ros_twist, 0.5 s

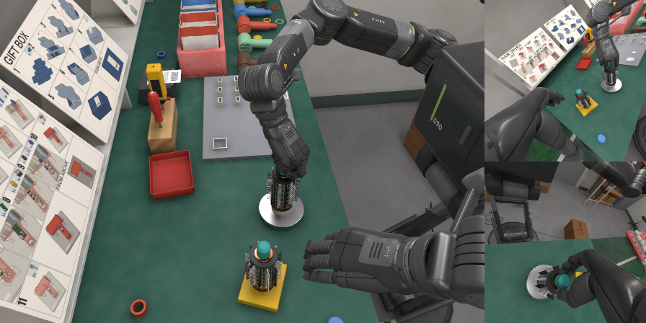R 476 3 188, 14 -18 -97, -61 76 -23, 25, tips 14 27 125, 24 67 126, 6 67 126, -10 42 56, -22 41 51. L 466 338 333, -11 -15 -98, -80 60 0, 96, tips 15 12 123, 21 -106 124, 4 -106 125, -13 -107 122, -28 -104 102. Base. Camera 654 557 840, -10 -67 -74, -98 18 -3

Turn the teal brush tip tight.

right_twist: {linear: {x: -0.002, y: 0.001, z: -0.003}, angular: {x: 0.00, y: 0.00, z: 2.19}}
right_gripper: {position: 0.035}
right_thumb: {thumb_x: 0.000, thumb_y: -0.012, thumb_z: 0.000}
right_index: {index_x: 0.000, index_y: 0.012, index_z: 0.000}
right_middle: {middle_x: 0.000, middle_y: 0.011, middle_z: -0.001}
right_ring: {ring_x: 0.001, ring_y: -0.005, ring_z: 0.009}
right_little: {little_x: 0.000, little_y: -0.002, little_z: 0.008}
left_twist: {linear: {x: 0.000, y: 0.001, z: -0.001}, angular: {x: 0.00, y: 0.00, z: 0.00}}
left_gripper: {position: 0.096}
left_thumb: {thumb_x: 0.000, thumb_y: 0.000, thumb_z: 0.000}
left_index: {index_x: 0.000, index_y: 0.000, index_z: 0.000}
left_middle: {middle_x: 0.000, middle_y: 0.000, middle_z: 0.000}
left_ring: {ring_x: 0.000, ring_y: 0.000, ring_z: 0.000}
left_little: {little_x: 0.000, little_y: 0.000, little_z: 0.000}
cmd_vel: {linear: {x: 0.000, y: 0.000}, angular: {z: 0.000}}
